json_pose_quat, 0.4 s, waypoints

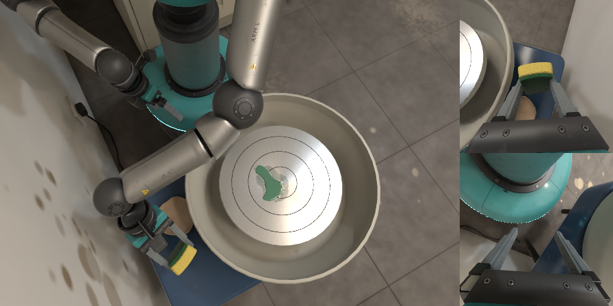R 187 -14 39, -8 34 -94, 26 92 31, 80. L 533 155 121, 26 50 -83, 92 -40 5, 51. Camera 525 263 903, -30 -8 -95, -29 96 1
{"right": {"position": [0.187, -0.014, 0.039], "rotation": [0.060, -0.123, -0.977, -0.165], "gripper": 0.080}, "left": {"position": [0.533, 0.155, 0.121], "rotation": [0.140, -0.795, -0.532, -0.257], "gripper": 0.051}}

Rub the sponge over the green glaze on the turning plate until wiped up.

{"right": {"rotation": [0.060, -0.122, -0.977, -0.163]}, "left": {"position": [0.512, 0.163, 0.180], "rotation": [0.048, -0.752, -0.653, -0.079], "gripper": 0.048}}
